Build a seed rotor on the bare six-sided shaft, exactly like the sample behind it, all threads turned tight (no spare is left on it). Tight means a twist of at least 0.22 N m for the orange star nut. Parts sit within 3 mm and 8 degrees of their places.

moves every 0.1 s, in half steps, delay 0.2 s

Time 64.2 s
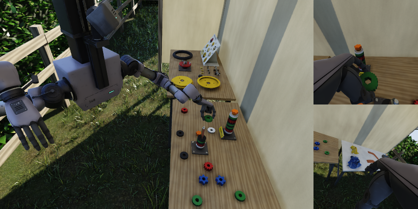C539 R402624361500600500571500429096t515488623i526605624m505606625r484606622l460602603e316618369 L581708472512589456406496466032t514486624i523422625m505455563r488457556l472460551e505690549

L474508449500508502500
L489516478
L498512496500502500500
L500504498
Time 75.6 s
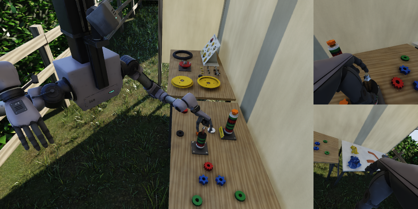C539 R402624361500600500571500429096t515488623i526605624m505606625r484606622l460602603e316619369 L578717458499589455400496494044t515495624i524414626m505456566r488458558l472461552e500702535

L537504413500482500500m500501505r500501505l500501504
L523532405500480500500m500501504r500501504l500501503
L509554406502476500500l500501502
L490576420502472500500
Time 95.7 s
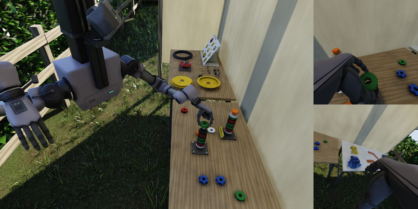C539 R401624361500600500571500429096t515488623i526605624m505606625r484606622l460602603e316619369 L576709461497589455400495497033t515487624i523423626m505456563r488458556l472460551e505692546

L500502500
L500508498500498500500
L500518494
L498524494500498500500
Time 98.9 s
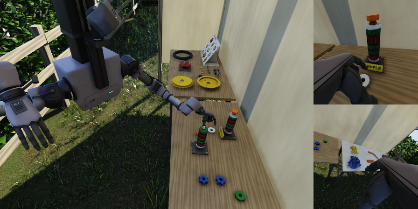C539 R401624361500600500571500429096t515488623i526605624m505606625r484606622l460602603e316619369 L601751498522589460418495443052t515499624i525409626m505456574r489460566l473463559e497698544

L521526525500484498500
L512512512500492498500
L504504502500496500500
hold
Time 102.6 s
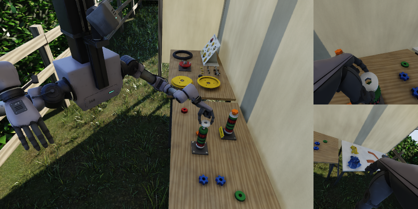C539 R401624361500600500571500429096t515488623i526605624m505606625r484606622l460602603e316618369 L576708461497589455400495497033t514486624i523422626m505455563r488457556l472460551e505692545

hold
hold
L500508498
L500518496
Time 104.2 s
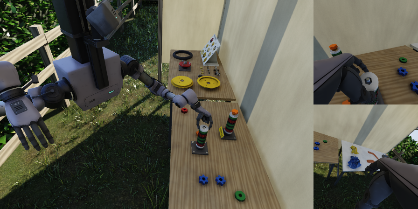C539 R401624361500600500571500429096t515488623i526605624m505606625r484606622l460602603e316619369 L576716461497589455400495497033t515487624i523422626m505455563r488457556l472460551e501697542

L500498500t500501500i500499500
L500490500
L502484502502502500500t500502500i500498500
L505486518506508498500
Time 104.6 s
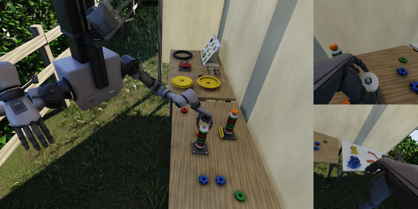C539 R401624361500600500571500429096t515488623i526605624m505606625r484606622l460602603e316619369 L576715461497589455400495497036t514489624i524419626m505455563r488457556l472460551e501697543

L509496536510516498500t500501500m500501502r500501502l500501502
L510514550512524498500m500501506r500502506l500501504
L512530554516528496500r500503507l501502505
L511548546516530496500m500500506r500502506l500501505
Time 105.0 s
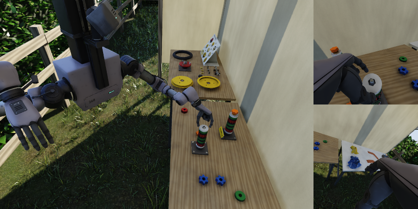C539 R401624361500600500571500429096t515488623i526605624m505606625r484606622l460602603e316619369 L577714466495591460400496505038t514490624i524418626m505456564r488457557l473461552e506684554

L507560534516530494500m500500506r500501504l500501504
L503568524516530492500r500500503l500500503
L501570518516530492500m500500503
L501570518516530492500t501499500
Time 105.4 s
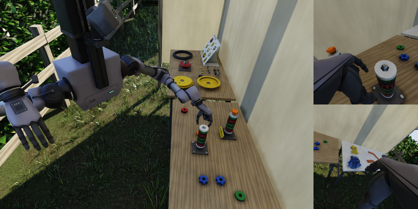C539 R402624361500600500571500429096t515488623i526605624m505606625r484606622l460602603e316619369 L579725475491596473403498526038t514490624i524418626m505456572r489460564l473463558e506680559

L501568522516530490500r500500501
L501566528516530488500
L501562534514530488500
L503558538514530488500
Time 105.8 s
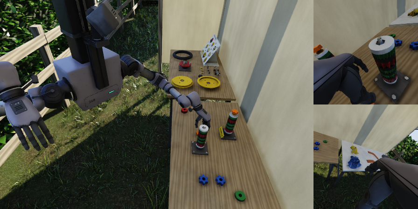C539 R401624361500600500571500429096t515488623i526605624m505606625r484606622l460602603e316619369 L579742481493599488413500549037t515489624i524418626m505456574r489460566l473462559e501688555

L503554540512530488500
L501542530508522490500
L501528522506514492500
L500514510504508496500
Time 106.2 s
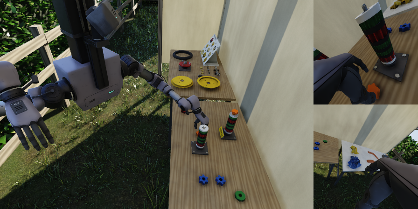C539 R401624361500600500571500429096t515488623i526605624m505606625r484606622l460602603e316619369 L580753489499600497425501566037t515489624i524418626m505456574r489460566l473462559e499689556

hold
hold
L502498500
L502500500i500502500
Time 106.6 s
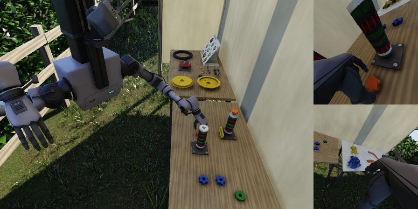C539 R401624361500600500571500429096t515488623i526605624m505606625r484606622l460602603e316619369 L580755490501600499427501568037t515489624i524418626m505456574r489460566l473462559e498689556

L500508500t500496500i500505500
L498518500t500492500i499508500
L498524500t500490500i499510500
L500526500t500490500i499511500
L500520500t500491500i499511500
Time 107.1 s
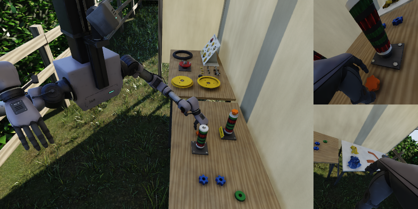C539 R401624361500600500571500429096t515488623i526605624m505606625r484606622l460602603e316619369 L580757490501600499427501568029t515484624i523424626m505456574r489460566l473462559e497692554

L500512500t500497500i500503500
Lt501495499i500506498m500500499r500500499
Lt501488497i499513496m500500497r500500497l500500498
Lt502483496i499518494
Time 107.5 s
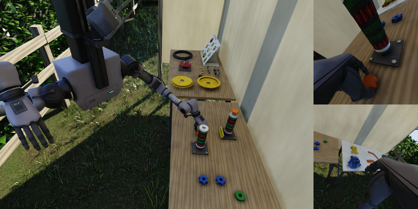C539 R402624361500600500571500429096t515488623i526605624m505606625r484606622l460602603e316619369 L580760490501600499427501568021t515479625i522430626m505456574r489460566l473462559e496694552

L500500500m500500497r500500497l500500497
L500486500500498500500t503481496i499519495m500500497r500500497
L500468498m500500497l500500498
L502438492500492500500m500500497r500500497l500500498
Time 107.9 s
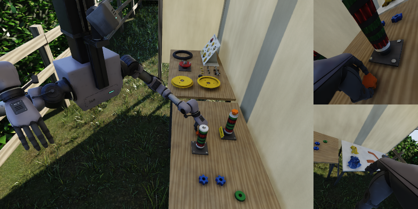C539 R401624361500600500571500429096t515488623i526605624m505606625r484606622l460602603e316619369 L580760490501600499427501568020t514479624i522432625m505456570r489460562l473462556e497693553

L505412482500488500500
L511396470500484500500m500500497r500499497l500499498
L515396462500480500500
L515392458500478500500m500500497r500499498l500499498
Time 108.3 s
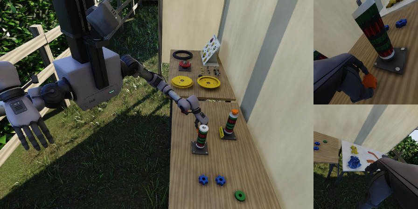C539 R401624361500600500571500429096t515488623i526605624m505606625r484606622l460602603e316619369 L580746488501600499423501563020t514479624i522432626m505456567r489460559l473462554e502685558

L513392462500478500500
L507388466500476500500t504481496m500499498r500499498l500499498
L499390464500474500500
L485404454500474500500
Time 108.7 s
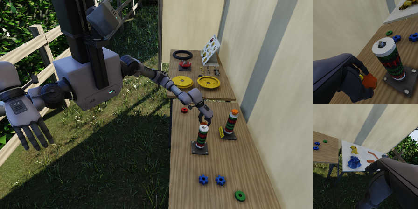C539 R401624361500600500571500429096t515488623i526605624m505606625r484606622l460602603e316619369 L583720479501600499412502548020t514479624i522432626m505456563r488458557l473461552e509681555

L476422439500474500500
L470452429500474500500
L468484427500478502500
L476508449502486502500
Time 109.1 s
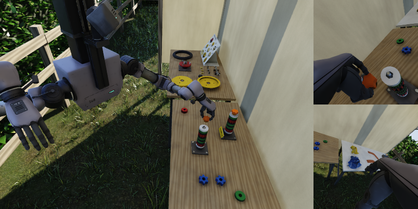C539 R401624361500600500571500429096t515488623i526605624m505606625r484606622l460602603e316618369 L580704469502600499405502532020t514479624i522432626m505455563r488458556l472461551e510696531

L487518472502492502500
L496514492
hold
hold
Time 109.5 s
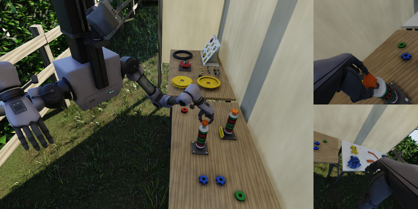C539 R401624361500600500571500429096t515488623i526605624m505606625r484606622l460602603e316618369 L576705460501600499402501522020t514479624i522432626m505455563r488458556l472461551e504704513

L500502500
hold
L500502500
L500502500
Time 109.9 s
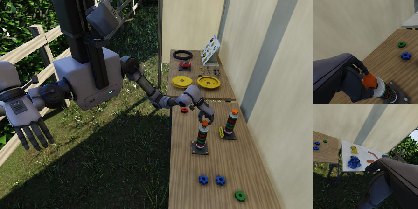C539 R401624361500600500571500429096t515488623i526605624m505606625r484606622l460602603e316619369 L576705460501600499403501522020t514479624i522432626m505455563r488458556l472461551e504704513

hold
Lt505481496r500499500l500499500
hold
hold
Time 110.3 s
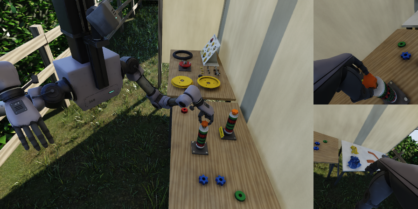C539 R401624361500600500571500429096t515488623i526605624m505606625r484606622l460602603e316619369 L576706460501600499403501522020t515479624i522432626m505455563r488457556l472460551e504705513

L502504500
L502508500
L502510500
L502508500
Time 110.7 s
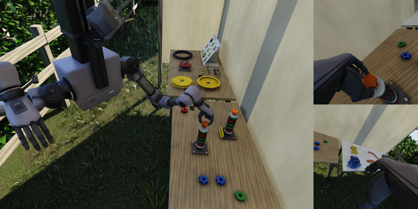C539 R401624361500600500571500429096t515488623i526605624m505606625r484606622l460602603e316619369 L576707460501600500403501522020t516479625i522432626m505455563r488457556l472460551e504705513

L500508500
L500506500500506500500
L502504498500532500500
L502504498500562500500
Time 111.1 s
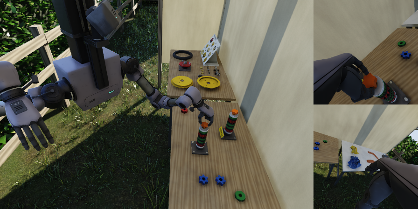C539 R401624361500600500571500429096t515488623i526605624m505606625r484606622l460602603e316619369 L576708460501600500404501527021t516479625i522432626m505455563r488457556l472460551e503705515

L502504498500578500500
L502504496500582500500t502481495
L500504496500584502500
L500504496498582502500
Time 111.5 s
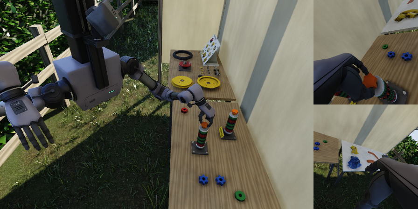C539 R402624361500600500571500429096t515488623i526605624m505606625r484606622l460602603e316619369 L577708460501600500427501568021t516480625i522433626m505455563r488457556l472460551e511694534

L500502496498582502500
L500502496498582502500
L498502496498582500500
L498502496498578500500
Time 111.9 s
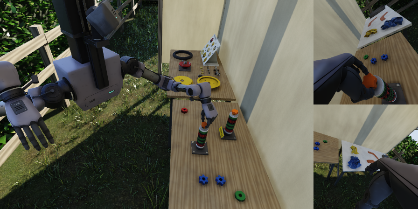C539 R401624361500600500571500429096t515488623i526605624m505606625r484606622l460602603e316619369 L577708459500600500476500597021t516480624i522433626m505455563r488457556l472460551e519684538

L498500498500552500500
L500496500
L500496500
Lt501480496
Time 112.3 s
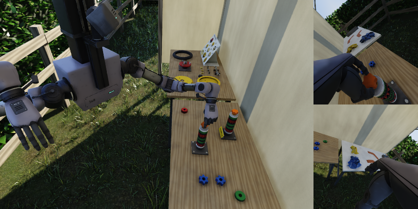C539 R401624361500600500571500429096t515488623i526605624m505606625r484606622l460602603e316619369 L577708459500600499514501599021t516480624i522433626m505455563r488457556l472460551e523683531

hold
hold
L500500506t501490498i499509497
L500502514t501500500i500501500
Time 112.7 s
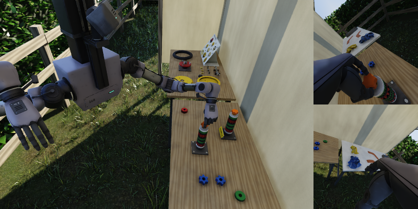C539 R401624361500600500571500429096t515488623i526605624m505606625r484606622l460602603e316618369 L576708459500600499513501599021t515479624i522433626m505455563r488457556l472460551e523683531

L497504520t501501500i500500499
L493504526t501503500i500502500
L485504536t500503500i500504499
L481504541t500503500i499506499
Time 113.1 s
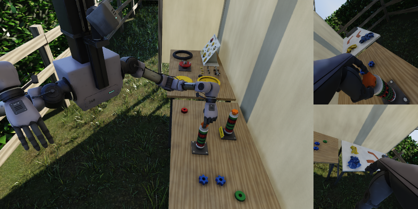C539 R401624361500600500571500429096t515488623i526605624m505606625r484606622l460602603e316619369 L575708462500600498513502599026t516480624i523422627m505455563r488457556l472460551e522681536

L489504544t500505500i499506499m500500501
L503504542t500508500i500503499m500501505r500502505l500501504
L519502535500500500500i500501498m500502507r500503506l501503505
L531500523t500503500m500502508r500502507l501502506
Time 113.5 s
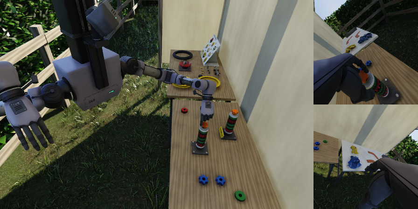C539 R401624361500600500571500429096t515488623i526605624m505606625r484606622l460602603e316619369 L573709470500600499514501599033t515487624i523421626m505456566r488458558l472460553e521672548

L544498509t500499500i500501499m500500506r500501505l500501504
L552498496i500497500m500499504r500500504l500500503
L543502481i501493501l500500502
L527504473i501491501
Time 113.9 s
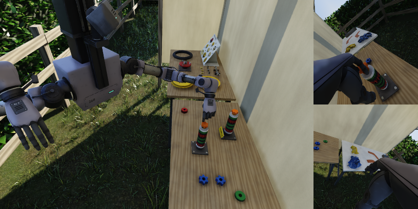C539 R402624361500600500571500429096t515488623i526605624m505606625r484606622l460602603e316619369 L581708473500600498515502599030t515487624i523428624m505457573r489460564l473462558e523673545

L513504468i501489502m500500501r500500501
L501504466i501489501
L483504469i501489501
L469504477i501491500
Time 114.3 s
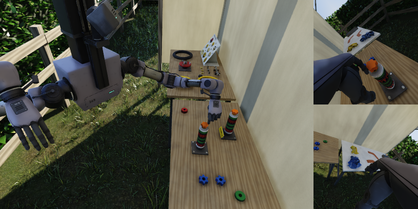C539 R402624361500600500571500429096t515488623i526605624m505606625r484606622l460602603e316619369 L585708467500600498514502599032t515487624i523423625m505456574r489460566l473462559e525679534

L460504489
L454504501i500500501
L458504513i500504500
L465502521i499508500
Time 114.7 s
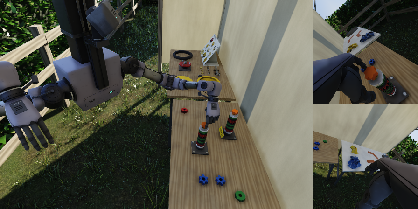C539 R401624361500600500571500429096t515488623i526605624m505606625r484606622l460602603e316619369 L578709464500600499513501599038t515487624i524410626m505456574r489460566l473462559e523680537

L479502527i499510500
L493502532i499510500
L509502530i499511500
L525502527i499511500
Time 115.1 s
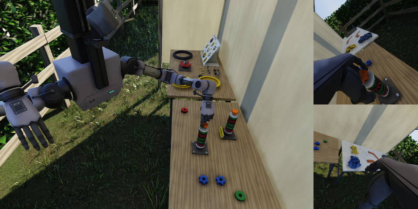C539 R401624361500600500571500429096t515488623i526605624m505606625r484606622l460602603e316619369 L573709468500600499514501599037t515487624i524414626m505456574r489460566l473462559e521673548

L540500515i499509500
L550498504i500506499
L546500487i500498500
L533504477i501494500
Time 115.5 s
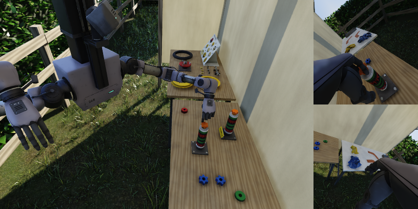C539 R402624361500600500571500429096t515488623i526605624m505606625r484606622l460602603e316619369 L581709472500600498514502599028t515487624i523430625m505456574r489460566l473462559e523672546

L521504471i501491501
L509502468i501489501
L491502470i501489501
L475504473i501489501
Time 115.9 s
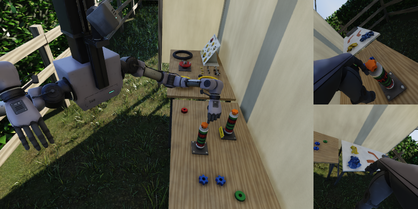C539 R402624361500600500571500429096t515488623i526605624m505606625r484606622l460602603e316619369 L585709467500600498514502599030t515487624i523427625m505456574r489460566l473462559e525678534

L462504483i501491500
L452504493
L452504509i500501500
L461502521i500505500
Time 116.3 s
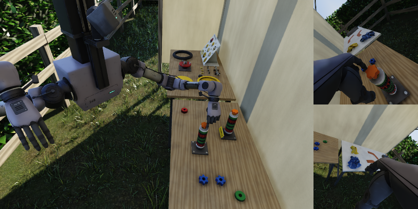C539 R401624361500600500571500429096t515488623i526605624m505606625r484606622l460602603e316618369 L579709463500600498513502599037t515487624i524412625m505456574r489460566l473462559e523680536

L473502527i499507501
L485502530i499510500
L503502530i499511500
L519502529i499511500
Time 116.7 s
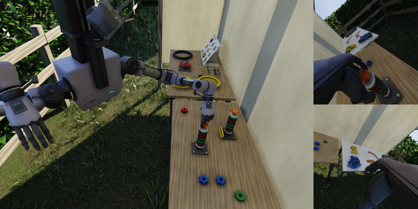C539 R401624361500600500571500429096t515488623i526605624m505606625r484606622l460602603e316619369 L573709468500600499514501599037t515487624i524413626m505456574r489460566l473462559e521673547

L533502521i499510500
L546500509i499508500
L550498494
L541502481i500495500
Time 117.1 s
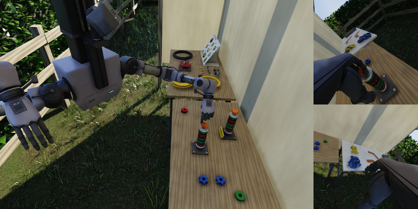C539 R401624361500600500571500429096t515488623i526605624m505606625r484606622l460602603e316619369 L578709473500600498515502599029t515487624i523429625m505456574r489460566l473462559e522672547

L525504473i501492500
L515504472i501490501
L507502480i501489501
Li501489501
